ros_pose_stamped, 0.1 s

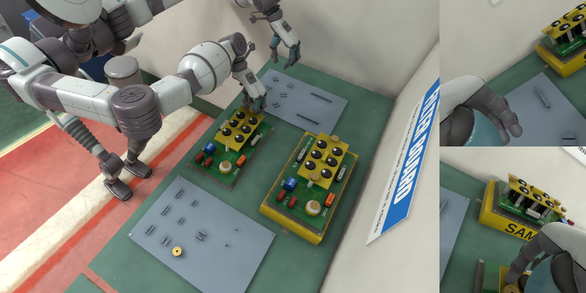R 723 260 895, 3 -2 -100, 94 -35 4, 14, tips 15 35 153, 30 84 154, 9 55 88. L 726 486 975, 1 -1 -100, -100 0 -1, 29, tips 22 -33 153, 34 -82 155, 9 -83 154. Base. Camera 1031 -477 1721, -31 50 -81, 84 54 2
right_pose: {position: {x: 0.7226, y: 0.2599, z: 0.8945}, orientation: {x: 0.821, y: 0.571, z: 0.006, w: 0.018}}
right_gripper: {position: 0.0136}
right_thumb: {thumb_x: 0.0150, thumb_y: 0.0353, thumb_z: 0.1530}
right_index: {index_x: 0.0300, index_y: 0.0838, index_z: 0.1544}
right_middle: {middle_x: 0.0086, middle_y: 0.0549, middle_z: 0.0885}
left_pose: {position: {x: 0.7259, y: 0.4864, z: 0.9754}, orientation: {x: -0.708, y: 0.706, z: -0.006, w: 0.002}}
left_gripper: {position: 0.0289}
left_thumb: {thumb_x: 0.0218, thumb_y: -0.0331, thumb_z: 0.1528}
left_index: {index_x: 0.0339, index_y: -0.0822, index_z: 0.1548}
left_middle: {middle_x: 0.0094, middle_y: -0.0827, middle_z: 0.1542}
base: {forward: 0.0000, left: 0.0000, turn_left: 0.000}

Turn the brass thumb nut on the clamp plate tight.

right_gripper: {position: 0.0005}
right_thumb: {thumb_x: 0.0023, thumb_y: 0.0451, thumb_z: 0.1525}
right_index: {index_x: 0.0412, index_y: 0.0745, index_z: 0.1539}
right_middle: {middle_x: 0.0086, middle_y: 0.0548, middle_z: 0.0881}
left_pose: {position: {x: 0.7260, y: 0.4864, z: 0.9754}, orientation: {x: -0.708, y: 0.706, z: -0.006, w: 0.002}}
left_gripper: {position: 0.0293}
left_thumb: {thumb_x: 0.0219, thumb_y: -0.0332, thumb_z: 0.1532}
left_index: {index_x: 0.0339, index_y: -0.0823, index_z: 0.1548}
left_middle: {middle_x: 0.0093, middle_y: -0.0823, middle_z: 0.1542}
